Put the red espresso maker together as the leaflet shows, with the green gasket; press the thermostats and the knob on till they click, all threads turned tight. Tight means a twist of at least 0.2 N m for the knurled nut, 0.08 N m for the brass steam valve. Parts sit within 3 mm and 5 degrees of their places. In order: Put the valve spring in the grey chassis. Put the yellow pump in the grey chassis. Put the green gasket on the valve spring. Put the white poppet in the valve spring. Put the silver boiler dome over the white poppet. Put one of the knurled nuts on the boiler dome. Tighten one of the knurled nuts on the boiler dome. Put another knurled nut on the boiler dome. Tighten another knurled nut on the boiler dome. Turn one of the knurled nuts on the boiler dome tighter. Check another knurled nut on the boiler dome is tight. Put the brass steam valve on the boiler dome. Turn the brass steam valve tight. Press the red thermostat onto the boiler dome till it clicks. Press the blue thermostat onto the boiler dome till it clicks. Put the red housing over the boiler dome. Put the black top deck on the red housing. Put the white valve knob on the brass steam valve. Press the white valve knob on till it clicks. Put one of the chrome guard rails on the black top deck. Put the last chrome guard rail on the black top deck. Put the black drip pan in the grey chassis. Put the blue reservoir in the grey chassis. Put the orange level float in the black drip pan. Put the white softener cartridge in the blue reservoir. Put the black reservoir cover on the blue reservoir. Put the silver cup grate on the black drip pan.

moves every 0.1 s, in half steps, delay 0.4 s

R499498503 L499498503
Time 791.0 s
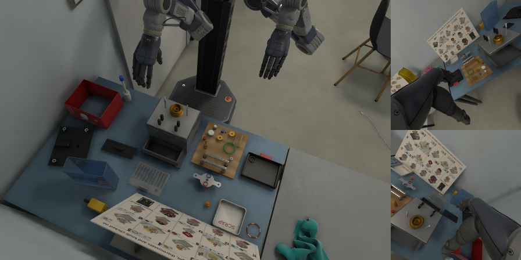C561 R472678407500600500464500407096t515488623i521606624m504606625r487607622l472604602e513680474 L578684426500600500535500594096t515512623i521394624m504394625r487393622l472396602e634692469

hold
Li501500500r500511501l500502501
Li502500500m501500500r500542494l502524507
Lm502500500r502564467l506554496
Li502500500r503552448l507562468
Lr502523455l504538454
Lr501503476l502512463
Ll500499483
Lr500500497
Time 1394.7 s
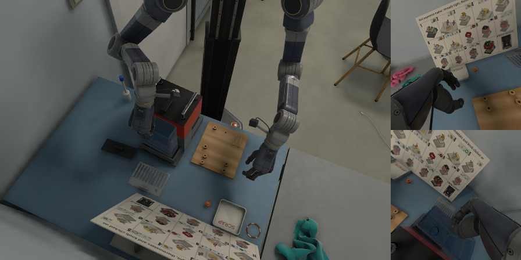C561 R470704362511598517467520408000t515540623i518552625m507551624r490543556l478542550e439681440 L560730337470595507522500598029t515475625i524431625m507431625r490460566l479461560e607697431

Rt500531484i501483492m498485491
hold
Ri500485493
R501500502503498498500i498492496
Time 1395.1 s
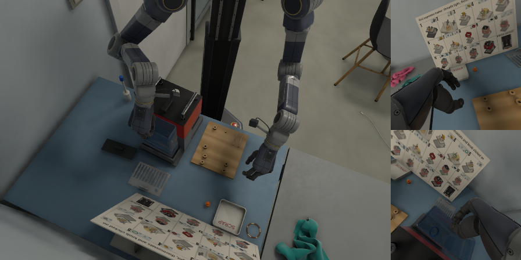C561 R470704362511598517467520408000t515540623i518552625m507551624r490543556l478542550e439681441 L560730337470595507522500598029t515475625i524431625m507431625r490460566l479461560e607697431

R500502500506498499500
R499504498510500497500i500487494
R501506497510500494500i499488495
R502506499507498496500i499490496
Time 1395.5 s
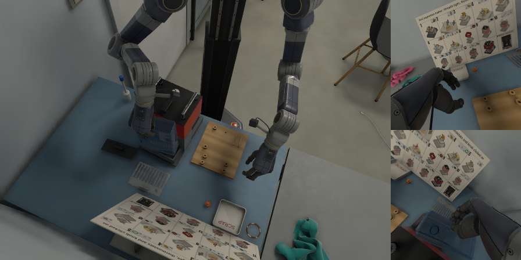C561 R470704362511598518468521408000t513539624i520552624m506552624r490543556l478542550e439681440 L560730337470595507522500598029t515475625i524431625m507431625r490460566l479461560e607697431

R500506500504498500500
R501508502i498492497
R501508502502500499500
R501496502500500500500
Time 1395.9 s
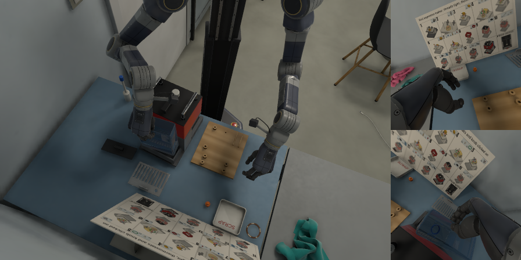C561 R470706361514596524469528409000t514539624i524552625m506552625r490543556l478542550e438680437 L560730337470595507522500598029t515475625i524431625m507431625r490460566l479461560e607697431

hold
hold
hold
hold
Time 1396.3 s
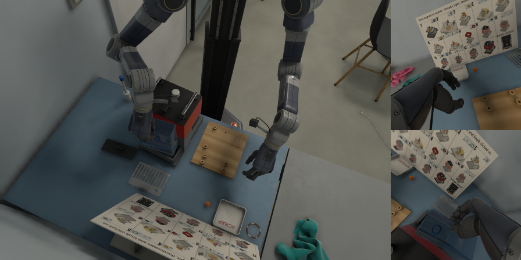C561 R470706361513596525469528409000t514539624i524552625m506552624r490543556l478542550e438680437 L560730337470595507522500598029t515475625i524431625m507431625r490460566l479461560e607697431

hold
R502494503500502500500
R502492503500506500500
R502490503498510501500
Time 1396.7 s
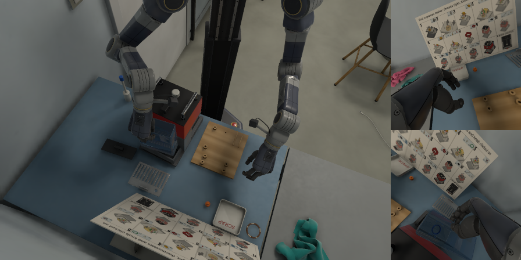C561 R470706361513596525469528409000t514539624i524552625m506552625r490543556l478542550e438680437 L560730337470595507522500598029t515475625i524431625m507431625r490460566l479461560e607697431

R503490505497512502500t502532483i498491496
R503492505498512504500
R503492505498512504500
R503494505498510501500
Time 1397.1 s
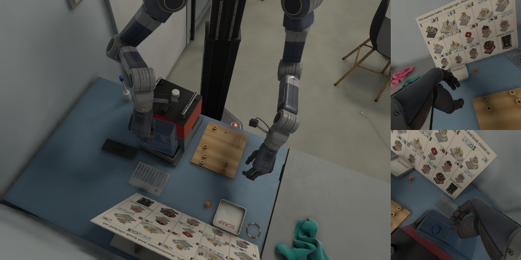C561 R470705361514596524465527410000t514539624i524552625m506552625r490543556l478542550e439680437 L560730337470595507522500598029t515475625i524431625m507431625r490460566l479461560e607697431

R505494504498508501500
R502496503
hold
hold
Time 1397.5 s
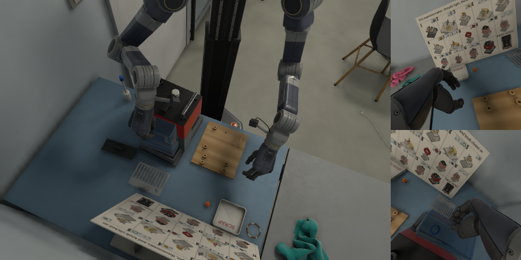C561 R471704362514597520457524413000t514539624i524552625m506552625r490543556l478542550e440681437 L560730337470595507522500598029t515475625i524431625m507431625r490460566l479461560e607697431

hold
Rt503532483
hold
hold
